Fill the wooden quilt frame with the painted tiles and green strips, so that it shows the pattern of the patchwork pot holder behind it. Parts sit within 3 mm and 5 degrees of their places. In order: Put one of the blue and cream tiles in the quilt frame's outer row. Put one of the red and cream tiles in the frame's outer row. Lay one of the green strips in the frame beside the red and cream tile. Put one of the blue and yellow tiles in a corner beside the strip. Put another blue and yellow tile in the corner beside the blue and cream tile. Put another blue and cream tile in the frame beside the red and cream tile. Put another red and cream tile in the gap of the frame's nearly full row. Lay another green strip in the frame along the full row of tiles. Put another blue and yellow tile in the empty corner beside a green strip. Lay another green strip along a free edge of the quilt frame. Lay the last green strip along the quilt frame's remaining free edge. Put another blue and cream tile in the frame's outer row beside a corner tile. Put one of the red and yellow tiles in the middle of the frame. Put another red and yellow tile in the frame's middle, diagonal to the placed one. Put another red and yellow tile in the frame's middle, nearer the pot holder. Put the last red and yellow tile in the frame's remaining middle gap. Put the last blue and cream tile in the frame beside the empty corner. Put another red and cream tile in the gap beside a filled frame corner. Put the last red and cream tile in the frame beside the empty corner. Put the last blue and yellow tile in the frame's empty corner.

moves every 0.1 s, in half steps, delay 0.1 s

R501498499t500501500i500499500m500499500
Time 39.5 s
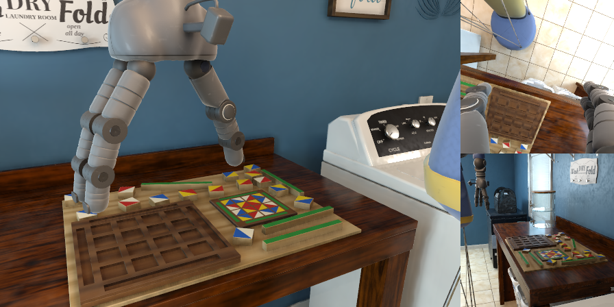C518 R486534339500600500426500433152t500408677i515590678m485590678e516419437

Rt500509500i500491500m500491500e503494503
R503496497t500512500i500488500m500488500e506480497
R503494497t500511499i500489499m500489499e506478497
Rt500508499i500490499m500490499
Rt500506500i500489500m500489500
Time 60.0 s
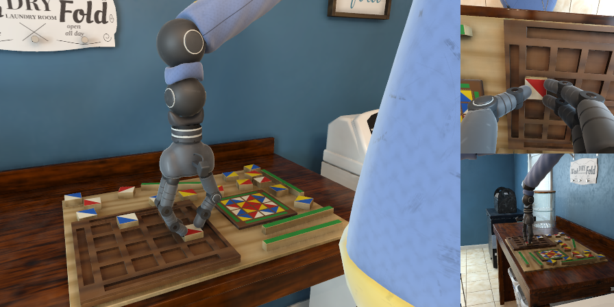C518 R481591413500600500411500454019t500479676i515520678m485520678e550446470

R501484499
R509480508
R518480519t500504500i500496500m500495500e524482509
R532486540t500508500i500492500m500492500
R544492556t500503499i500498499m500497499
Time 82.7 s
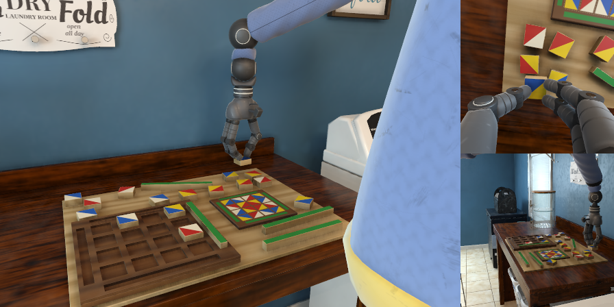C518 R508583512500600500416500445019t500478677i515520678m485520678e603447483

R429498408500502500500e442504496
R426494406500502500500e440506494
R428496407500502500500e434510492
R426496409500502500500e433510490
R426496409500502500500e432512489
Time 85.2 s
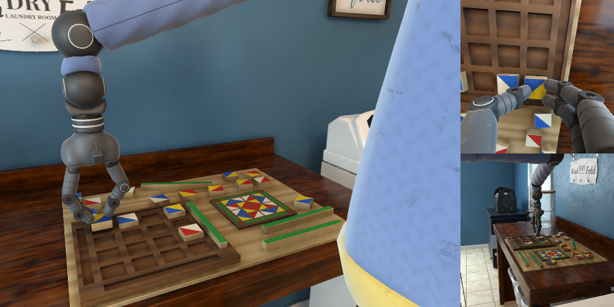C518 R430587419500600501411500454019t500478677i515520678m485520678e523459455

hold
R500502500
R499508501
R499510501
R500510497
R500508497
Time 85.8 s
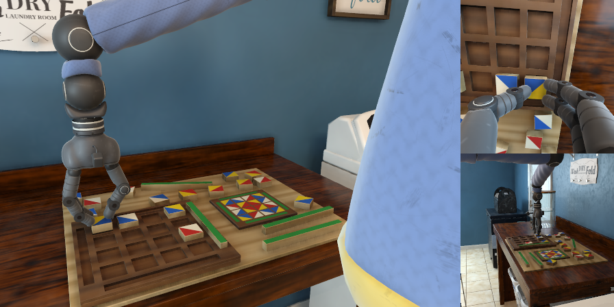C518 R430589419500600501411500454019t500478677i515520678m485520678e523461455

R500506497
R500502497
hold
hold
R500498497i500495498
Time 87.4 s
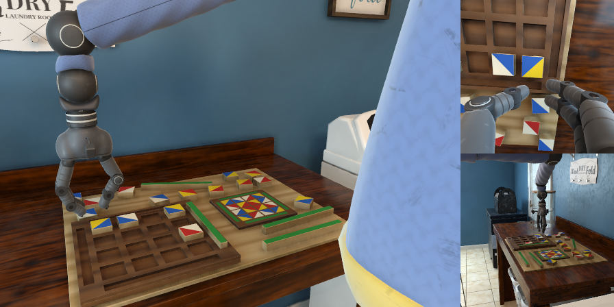C518 R422587428500600500411500454027t500475676i515524678m485524678e520459452

R437498575
R437498575e447512454
R437500575e439516445
R435500571501500501500e435524432
R441506565
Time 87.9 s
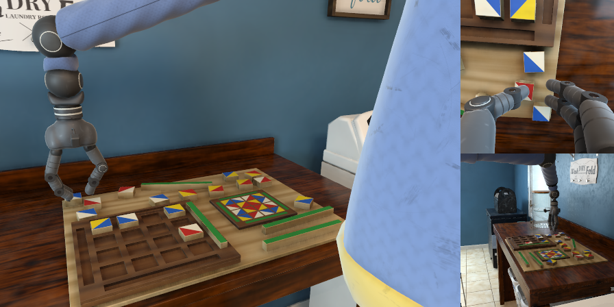C518 R406587449501600500411500454027t500475676i515524678m485524678e509461443

R452506556501502501500
R466504540
R480502522
R492500509
hold
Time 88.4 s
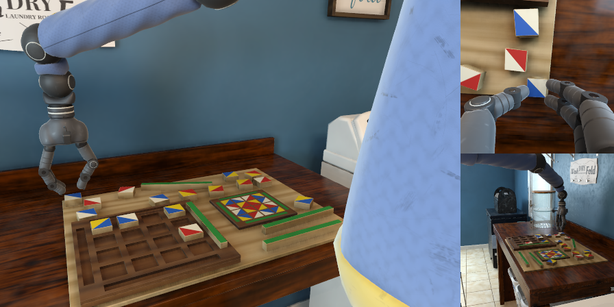C518 R395589461500600499411500454027t500475676i515524678m485524678e496468427

hold
hold
hold
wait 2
R505498494
hold
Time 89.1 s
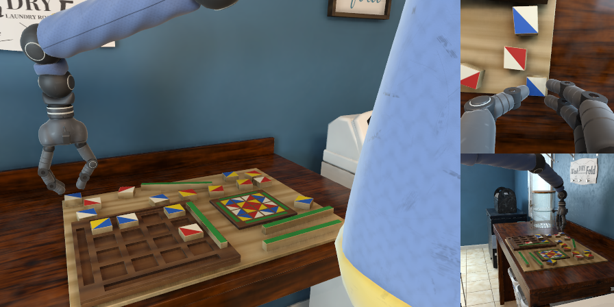C518 R395589461500600500411500454027t500475676i515524678m485524678e495469426

hold
hold
R499508499
R496518499500498500500
R497524497
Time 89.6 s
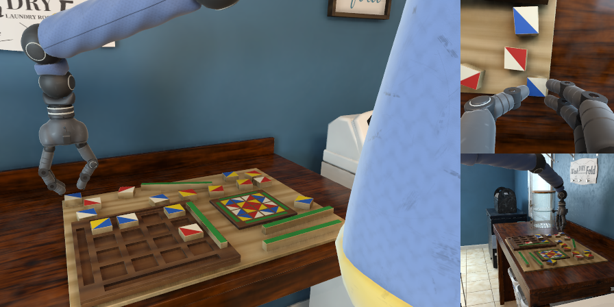C518 R396589461500600500411500454027t500475676i515524678m485524678e495469426

R501520496
hold
R506500497
hold
Rt500504500i500496500m500496500
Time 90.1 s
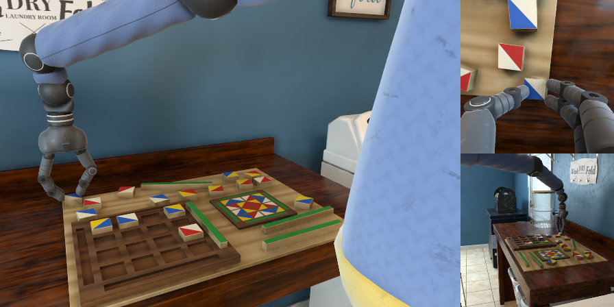C518 R394593461500600500411500454027t500475676i515524678m485524678e493473422

Ri500495500
Rt500504500m500495500
Rt500504500i500495500m500495500
Rt500499500i500495500m500495500
Rt500502499i500499499m500499499
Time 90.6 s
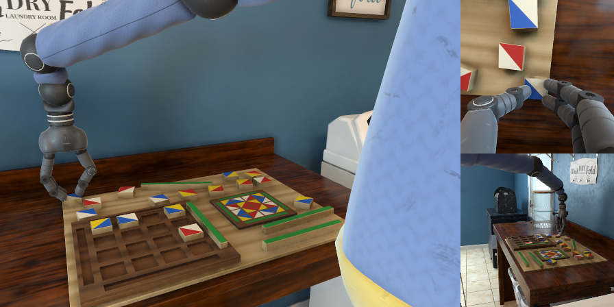C518 R394593461500600500411500454019t500478677i515519679m485519679e493473422

Rt500505498i500497498m500497498
Rt500508497i500496498m500496498
Rt500509497i500495498m500495498
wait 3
R504488496
R504478496
R506462497
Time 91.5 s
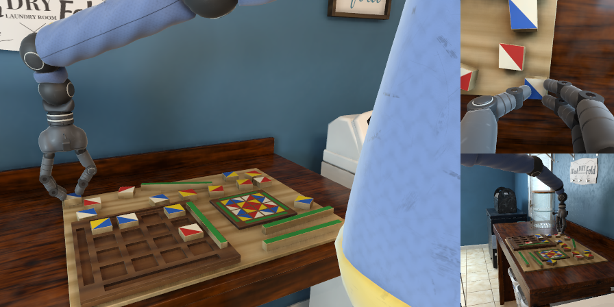C518 R394592461500600500411500454019t500478676i515520678m485520678e493473422

R510454492500498500500
R524454489500490500500
R542464481499480499500
R562476473499468499500
R578488462500458500500
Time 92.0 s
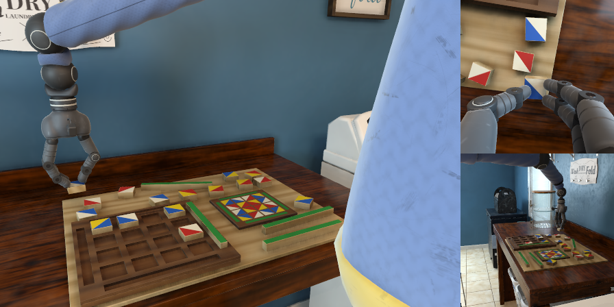C518 R398584460500600500415500448019t500478676i515520678m485520678e500463433

R593496457500450500500
R600496453499444499500e577478573
R603496453499442499500
R601498451499440499500
R601498451499440499500
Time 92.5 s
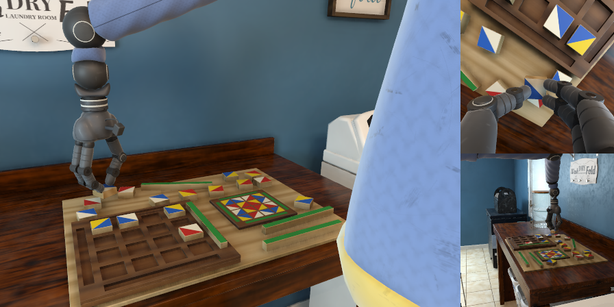C518 R425582448499600501451501413019t500478676i515520678m485520678e522453454

R604500451499442499500e560474538
R603498453499442499500e558470534
R603498453499442499500e558470531
R603498453499442499500e552476526
R603498453500442497500e549476523
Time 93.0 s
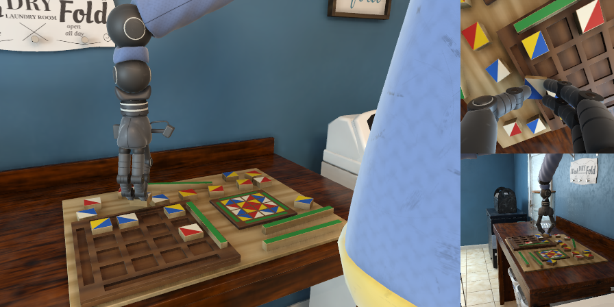C518 R451582436499600501501501400019t500478676i515520678m485520678e540444465

R596500454499444499500e546480520
R589504459499450499500e545486519
R569512468499462499500e527498511
R547520478500474497500
R523518486500486497500
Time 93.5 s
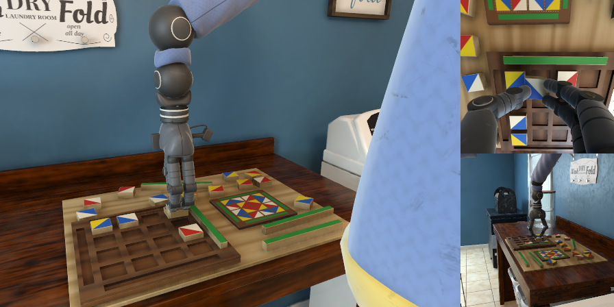C518 R473584426499600501543501410019t500478676i515520678m485520678e552438470

R507514493
R500506497
R500502497
hold
hold
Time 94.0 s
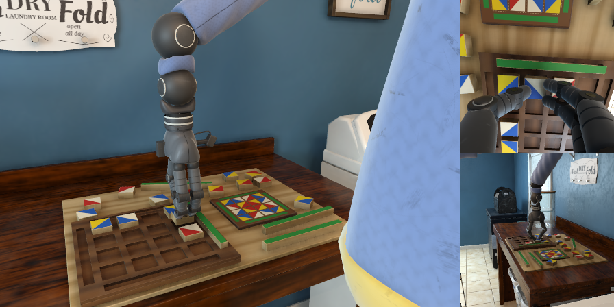C518 R475587425500600500546500411019t500478676i515520678m485520678e552440470

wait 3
R497496497
hold
hold
R500498497
hold
R500500497
R500506497
R501510496
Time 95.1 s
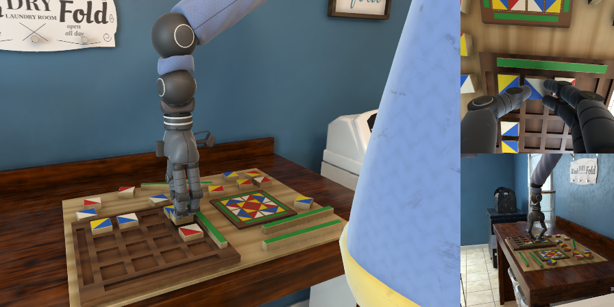C518 R475587425500600500546500411019t500478676i515520678m485520678e551440470

R501512496
R500510497
R500508497
R500504497
hold
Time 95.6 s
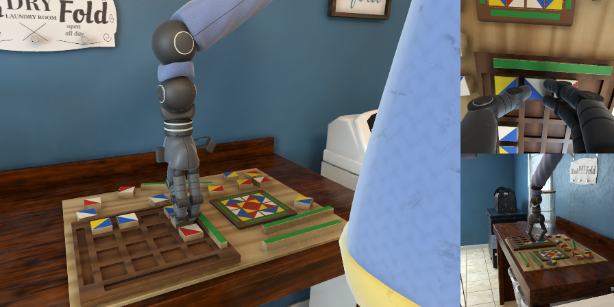C518 R475591425500600500546500411019t500478676i515520678m485520678e551443470

hold
Rt500507497
Rt500503499i500499499m500499499
R500496497t500498500i500503500m500503500
R500494497t500496500i500505500m500505500
R500488497t500495500i500505500
R501484499
R507478507
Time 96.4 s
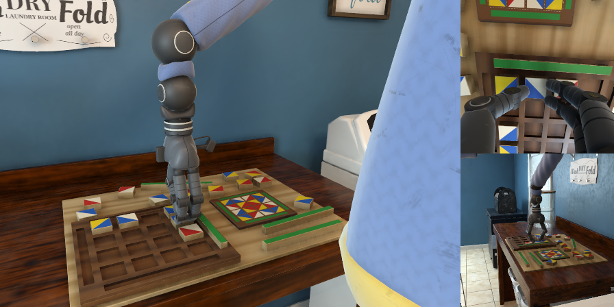C518 R475590425500600500546500411026t500475676i515524678m485524678e551442470

R518478519
R532484540t500503500i500498500m500498500e546486518
R542494557t500501500i500499500m500499500e562496524
R551496571t500502500i500499500m500498500e588524534
R558498579t500499500m500501500e602530536
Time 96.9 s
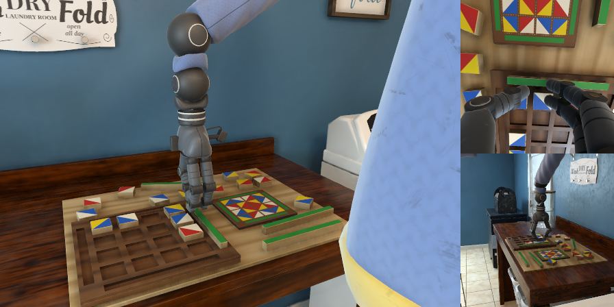C518 R482587435500600500546500411026t500475676i515524678m485524678e560439474

R562498583500500500500m500501500e598516529
R559498581e580500519
R559496581e590514520
R560498579e599532519
R561496582e590522514
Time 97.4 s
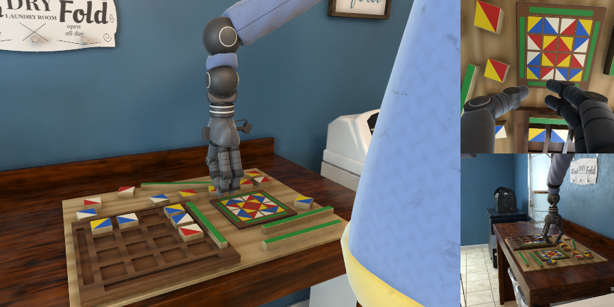C518 R496587455500600500546500411027t500474676i515524678m485524678e584443480

R561498582e574506508
R559496584e571498505
R559498581e570500504
R559498581e561502501
R560500579e559500500
